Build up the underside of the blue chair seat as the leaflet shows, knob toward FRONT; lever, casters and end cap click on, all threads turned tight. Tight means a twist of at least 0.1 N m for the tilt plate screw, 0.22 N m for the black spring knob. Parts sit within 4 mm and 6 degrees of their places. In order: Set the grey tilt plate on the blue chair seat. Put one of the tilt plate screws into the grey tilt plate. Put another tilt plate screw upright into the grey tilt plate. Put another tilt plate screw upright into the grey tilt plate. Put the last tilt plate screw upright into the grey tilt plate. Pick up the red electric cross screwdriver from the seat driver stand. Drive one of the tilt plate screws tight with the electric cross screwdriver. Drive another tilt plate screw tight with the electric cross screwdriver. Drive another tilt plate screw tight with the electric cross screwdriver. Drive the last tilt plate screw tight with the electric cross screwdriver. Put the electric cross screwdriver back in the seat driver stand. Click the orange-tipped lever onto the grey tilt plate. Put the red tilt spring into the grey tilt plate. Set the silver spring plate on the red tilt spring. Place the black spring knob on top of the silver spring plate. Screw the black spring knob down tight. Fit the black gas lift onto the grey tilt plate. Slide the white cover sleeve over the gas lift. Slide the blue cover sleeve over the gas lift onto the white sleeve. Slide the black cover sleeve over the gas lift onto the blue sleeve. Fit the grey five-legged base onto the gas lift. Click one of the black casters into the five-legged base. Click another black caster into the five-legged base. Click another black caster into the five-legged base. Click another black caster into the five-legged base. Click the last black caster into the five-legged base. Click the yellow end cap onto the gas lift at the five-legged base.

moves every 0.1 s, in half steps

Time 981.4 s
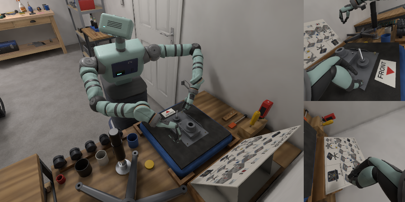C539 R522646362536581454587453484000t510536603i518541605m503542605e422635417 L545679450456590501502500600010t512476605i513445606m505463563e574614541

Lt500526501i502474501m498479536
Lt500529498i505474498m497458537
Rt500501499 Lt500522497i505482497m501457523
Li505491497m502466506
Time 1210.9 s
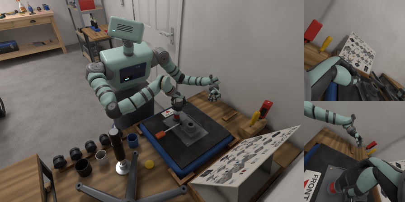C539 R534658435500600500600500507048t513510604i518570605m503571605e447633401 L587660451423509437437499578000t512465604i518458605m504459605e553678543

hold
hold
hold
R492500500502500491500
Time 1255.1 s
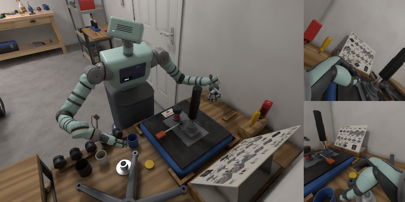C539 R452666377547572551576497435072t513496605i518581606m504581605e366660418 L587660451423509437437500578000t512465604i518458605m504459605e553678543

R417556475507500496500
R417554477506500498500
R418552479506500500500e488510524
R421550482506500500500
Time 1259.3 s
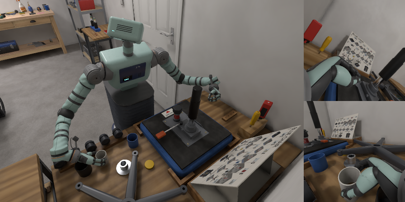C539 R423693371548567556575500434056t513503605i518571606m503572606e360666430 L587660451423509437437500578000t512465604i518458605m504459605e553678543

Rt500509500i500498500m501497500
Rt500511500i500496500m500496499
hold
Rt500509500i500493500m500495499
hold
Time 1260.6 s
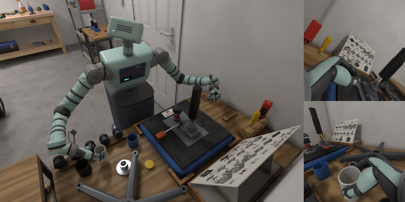C539 R424681371549567556575500434052t513506605i518571606m503571605e357662428 L587660451423509437437500578000t512465604i518458605m504459605e553678543

R535430513e497480482
R552426517e502478477
R563424520e508478469
R568424521e511478464
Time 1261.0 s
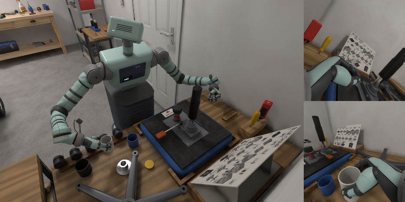C539 R437663375549567556575500434052t513506605i518571606m503571605e357657424 L587660451423509437437500578000t512465604i518458605m504459605e553678543

R570424522501500498500e516476460
R570424522e520472457
R570424522e525468454
R571426524501502498500e533468452
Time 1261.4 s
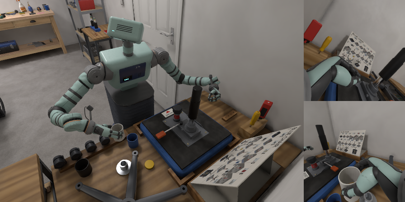C539 R453647380549566556575500434052t513506605i518571606m503571605e361650414 L587660451423509437437500578000t512465604i518458605m504459605e553678543

R573426524e538468450
R575428523e546466448
R577430525e552466449
R578430527e559466449
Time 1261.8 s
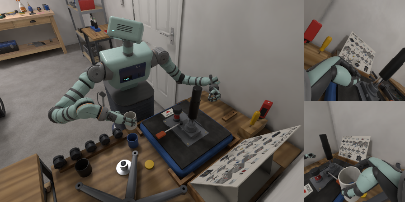C539 R470632386550566556575500433052t513506605i518571606m503571605e370641403 L587660451423509437437500578000t512465604i518458605m504459605e553678543

R578432527501500498500e566466451
R579432524e572462454
R579434524501502498500e578462458
R580436526e584464465
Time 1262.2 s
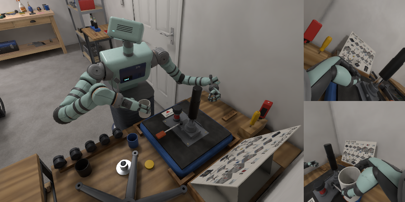C539 R488618392550565557574501433052t513506605i518571606m503571605e385633393 L587660451423509437437500578000t512465604i518458605m504459605e553678543

R582436528
R584438527
R584442527
R586442527
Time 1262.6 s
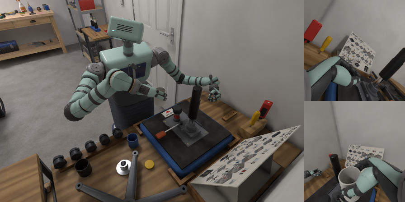C539 R507605398550565557574501433052t513506605i518571606m503571605e404622388 L587660451423509437437500578000t512465604i518458605m504459605e553678543

R588444526
R588446526e599462504
R588448526
R589452524
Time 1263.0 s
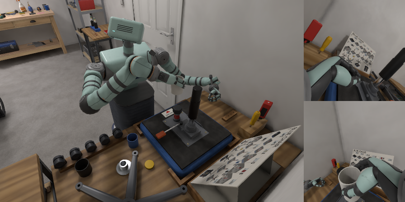C539 R527594403550565557575501433052t513506605i518571606m503571605e425612389 L587660451423509437437500578000t512465604i518458605m504459605e553678543

R593456523
R596472520498500501500
R593490514496500501500
R571504510496500501500
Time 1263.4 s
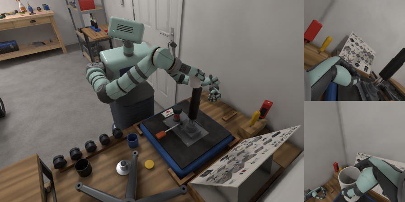C539 R547590407549566557575501434052t513506605i518571606m503571605e445604397 L587660451423509437437500578000t512465604i518458605m504459605e553678543

R545510506496500501500
R519506503
R502500501
hold
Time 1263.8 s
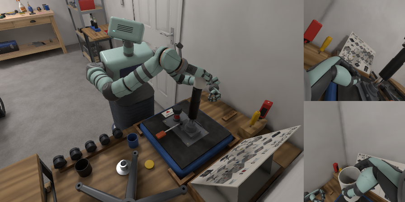C539 R552591408549567556575500434052t513506605i518571606m503571605e450603400 L587660451423509437437500578000t512465604i518458605m504459605e553678543

hold
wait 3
R494496500
hold
Lt501498500
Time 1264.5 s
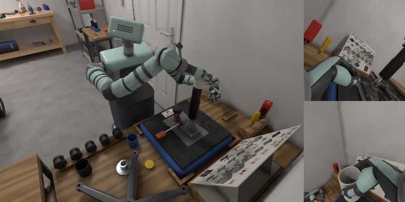C539 R552591407549567556575500434052t513506605i518571606m503571605e450603400 L587660451423509437437500578000t512466604i518458605m504459605e553678543

R497498503
Lt501498499
R492502500504500499500
R485510500508500498500
R485516500508500498500
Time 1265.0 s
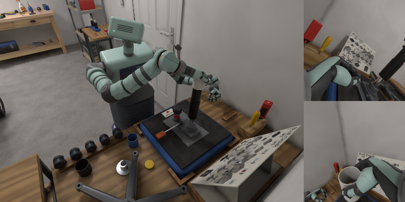C539 R551593408549565558575502434052t513506605i518571606m503571605e449605399 L587660451423509437437500578000t512466604i518458605m504459605e553678543

R490518501
R496526501
R498536501
R496548501
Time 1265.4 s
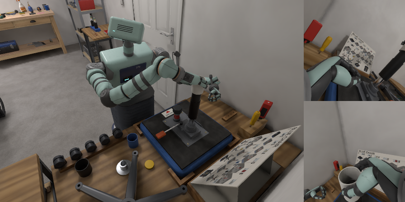C539 R550601408549564559575502434052t513506605i518571606m503571605e447610397 L587660451423509437437500578000t512466604i518458605m504459605e553678543

R496554501
R496550501
R496540501
R496528501
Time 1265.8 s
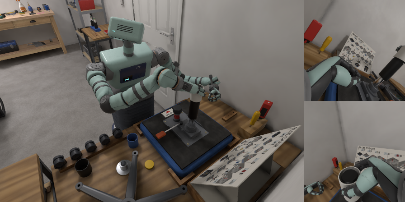C539 R550612407550564559575503434052t513506605i518571606m503571605e445618396 L587660451423509437437500578000t512466604i518458605m504459605e553678543

R496516501
R496508501 Lt501497500
R496508501
R498506501
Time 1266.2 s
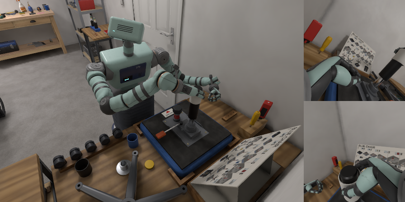C539 R550615407549564559575503434052t513506605i518571606m503571605e444621396 L587660451423509437437500578000t512466604i518458605m504459605e553678543

Lt501497499
hold
hold
R496514501499500498500
R496536501
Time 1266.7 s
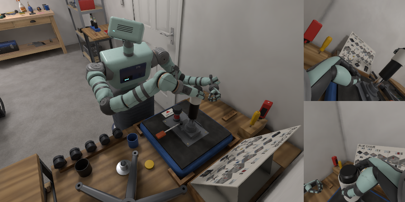C539 R550616407550564559575502434052t513506605i518571606m503571605e444622396 L587660451423509437437500578000t512465604i518458605m504459605e553678543

R496564501
R496586501
R497594503
R497594503
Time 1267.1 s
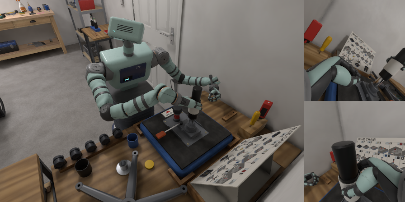C539 R550632407550564559575502434052t513506605i518571606m503571605e441635397 L587660451423509437437500578000t512465604i518458605m504459605e553678543

R496594501
R496590501
R496568501
R499540502
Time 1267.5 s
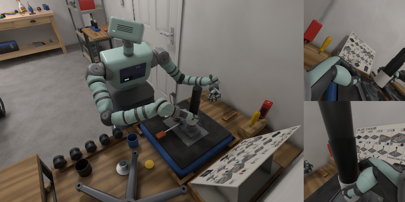C539 R550654407550564559575502434052t513506605i518571606m503571605e438646400 L587660451423509437437500578000t512465604i518458605m504459605e553678543

R499516502
R496500501498500501500
hold
hold
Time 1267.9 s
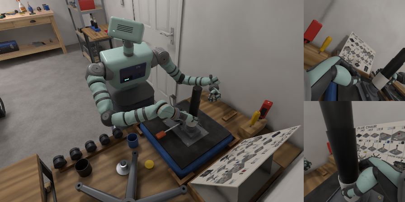C539 R550657407550564558575502434052t513506605i518571606m503571605e438647401 L587660451423509437437500578000t512465604i518458605m504459605e553678543

R498502499502500499500
R498506499
R496506501
R496506501
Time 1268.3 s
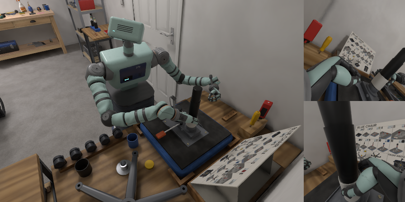C539 R550658407550564559575502434052t513506605i518571606m503571605e438648401 L587660451423509437437500578000t512465604i518458605m504459605e553678543

R498508501
R498508501
hold
R496498501
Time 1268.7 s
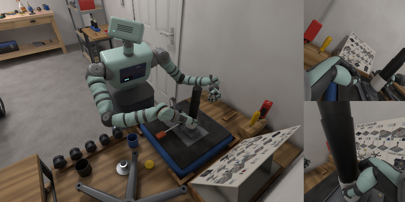C539 R550661407550564559575502434052t513506605i518571606m503571605e438649402 L587660451423509437437500578000t512465604i518458605m504459605e553678543

hold
hold
R498506501
R498514501
R499516502
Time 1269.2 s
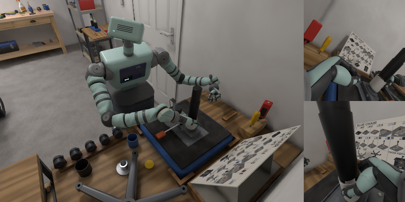C539 R550663407550564559575502434052t513506605i518571606m503571605e437650402 L587660451423509437437500578000t512465604i518458605m504459605e553678543

R499514502
R496510501
R496506501
R498504501
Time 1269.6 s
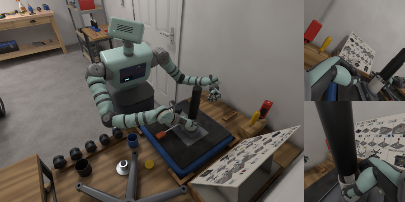C539 R550666407550564559575502434052t513506605i518571606m504571605e437652403 L587660451423509437437500578000t512465604i518458605m504459605e553678543

hold
R498502501i499495499m500497500
hold
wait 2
R498496501
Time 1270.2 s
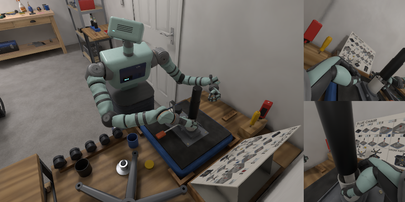C539 R550666407550564559575502434053t514506605i518571605m504571605e437652403 L587660451423509437437500578000t512465604i518458605m504459605e553678543

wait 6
Lt501498499
Rt499507499i500496500m500498500
Rt500502500i500499500m500499500
Rt500499500i500501500m500501500
Rt500499500i500502500m500502500
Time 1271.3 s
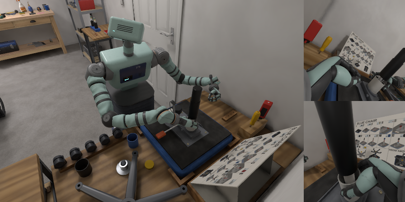C539 R550666407550564559575502434055t514504605i518571605m504571605e437652403 L587660451423509437437500578000t512466604i518458605m504459605e553678543

Rt500499500i500502500m500502500
Rt500498500i500503500m500503500
Rt500494500i500508500m500508500
Rt499491500i500510500m500510500
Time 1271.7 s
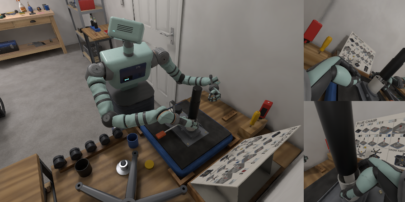C539 R550666407550564559575502434066t514500605i518578605m504577605e437652403 L587660451423509437437500578000t512466604i518458605m504459605e553678543

Rt499494500
Rt499498500
hold
hold
R493496496t499499500i499501500m500502500
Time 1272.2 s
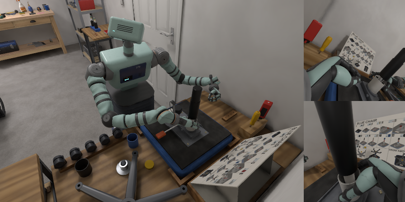C539 R550666407550564559575502434075t513496605i518583605m504583605e437652403 L587660451423509437437500578000t512466604i518458605m504459605e553678543

R484492488
R472480472t500499500
R459470461
R442472462
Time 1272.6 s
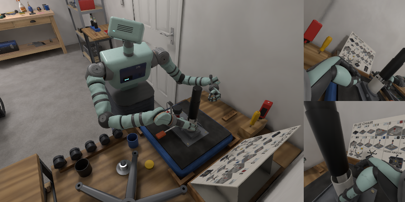C539 R544663401550564559575502434078t513494605i517584605m504585605e432650400 L587660451423509437437500578000t512466604i518458605m504459605e553678543

R429484465
R413502478
R400514490501498502500
R395518493499498502500 Lt501497500i499503500
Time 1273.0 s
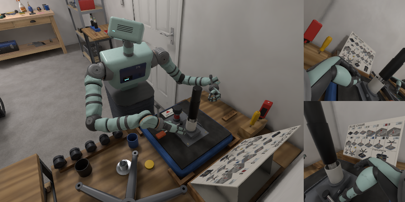C539 R526663395550564558575502434078t513494605i517584605m504585605e415652397 L587660451423509437437500578000t512466604i518458605m504459605e553678543

R392516492
R393518496
R392520500501498502500 Li500503499
R394524508
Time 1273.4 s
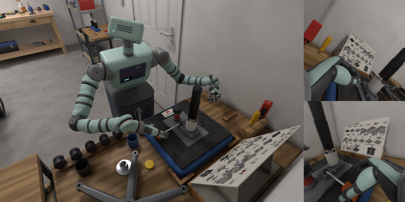C539 R502667394549565558575502434078t513494605i517584605m504585605e392653399 L587660451423509437437500578000t512466604i517458605m504459605e553678543

R398528515500500500500
R402536522498500501500 Lt501497499
R404540528
R403538526498500501500e416496556
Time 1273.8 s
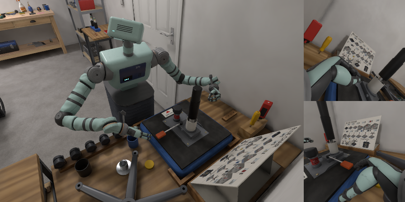C539 R483674397549566557575501434078t513494605i517584605m504585605e370652408 L587660451423509437437500578000t512466604i518458605m504459605e553678543

R406534521498500499500 Li500502499
R425524512
R449512503500500500500
R473504501
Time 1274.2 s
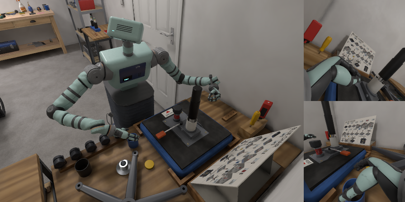C539 R464681400550567556575500433078t513494605i517584605m504585605e356649418 L587660451423509437437500578000t512465604i518458605m504459605e553678543

hold
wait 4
R501498502
hold
hold
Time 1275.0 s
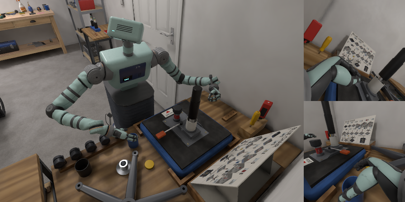C539 R463681400549567556575500433078t513494605i517584605m504585605e356649419 L587660451423509437437500578000t512465604i518458605m504459605e553678543

R501520498 Lt501497499i499503499
R501540496498500501500
R501540496
R499534498 Li500503499
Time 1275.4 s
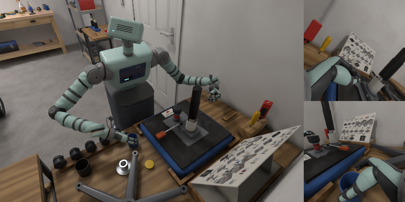C539 R464687400549567556575500434078t513494605i517584605m504585605e357653420 L587660451423509437437500578000t512465604i518458605m504459605e553678543

R500526500
R498518501
hold
hold
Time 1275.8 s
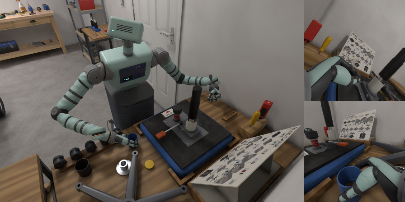C539 R464693399549567555575500434078t513494605i517584605m504585605e358656421 L587660451423509437437500578000t512465604i518458605m504459605e553678543

hold
R501498502t500504500i500494500m500495500
hold
Rt500504500i500494500m500495500
Rt500503499i501494500m500495500
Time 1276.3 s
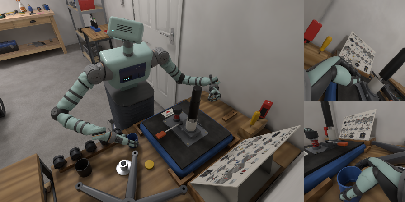C539 R464693399549567555575500433068t513498605i517578605m504580605e358656421 L587660451423509437437500578000t512465604i518458605m504459605e553678543

Rt500503500i501494500m500495500 Li500502499
Rt500504500i500494500m500495500
Rt500501500i500499500m500495500
Rm500495500
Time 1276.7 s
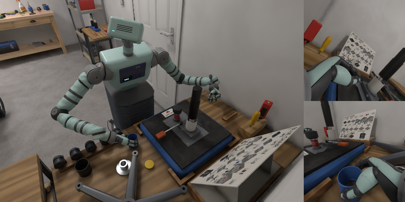C539 R464693399549567555575500433061t513500604i518573605m504575605e358656421 L587660451423509437437500578000t512465604i519458605m504459605e553678543

Ri500498500m499500500
Rt500507501i500495501m500499500
Rt500512501i500493500
Rm500497500
Ri499493500
hold
Li499503499
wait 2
R498492501
